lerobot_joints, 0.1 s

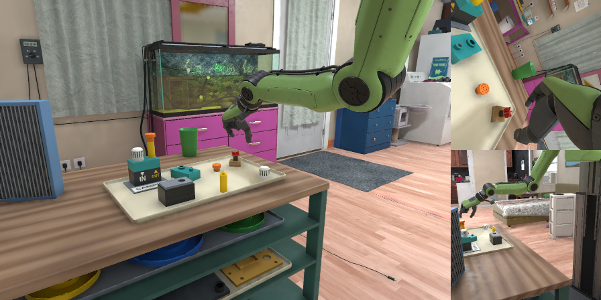R joints 15 25 75 -42 -9, 593 -429 108, 16 -50 -85, 99 9 13, 32, tips 15 14 124, 15 79 125, 6 44 74, -10 40 66. Torso joints 766. Base. Camera -20 213 302, 70 -66 -26, -69 -73 -1
{"j1.pos": 14.9, "j2.pos": 24.5, "j3.pos": 75.0, "j4.pos": -42.2, "j5.pos": -9.3, "grip.pos": 34, "thumb_x.pos": 14.9, "thumb_y.pos": 14.1, "thumb_z.pos": 124.4, "index_x.pos": 15.0, "index_y.pos": 79.4, "index_z.pos": 125.2, "middle_x.pos": 5.9, "middle_y.pos": 43.6, "middle_z.pos": 74.2, "ring_x.pos": -10.2, "ring_y.pos": 40.2, "ring_z.pos": 66.5, "t1.pos": 766.1, "forward.pos": 0.0, "left.pos": 0.0, "turn_left.pos": 0.0}

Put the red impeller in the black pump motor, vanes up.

{"j1.pos": 22.8, "j2.pos": 22.0, "j3.pos": 60.9, "j4.pos": -38.1, "j5.pos": -16.5, "grip.pos": 34, "thumb_x.pos": 15.1, "thumb_y.pos": 13.4, "thumb_z.pos": 124.4, "index_x.pos": 15.0, "index_y.pos": 79.6, "index_z.pos": 125.2, "middle_x.pos": 5.8, "middle_y.pos": 43.7, "middle_z.pos": 74.2, "ring_x.pos": -10.2, "ring_y.pos": 40.2, "ring_z.pos": 66.6, "t1.pos": 766.1, "forward.pos": -0.1, "left.pos": 0.0, "turn_left.pos": 0.0}
